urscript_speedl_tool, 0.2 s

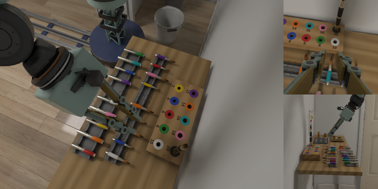R -38 477 119, 54 82 -22, -38 1 -92, 26. Camera 1427, -1 92 39, 100 1 0

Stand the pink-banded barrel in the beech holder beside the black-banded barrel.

speedl(in_tool([-0.109, -0.015, -0.032, 0.01, -0.66, 0.01]), a=5)
rq_move(217)
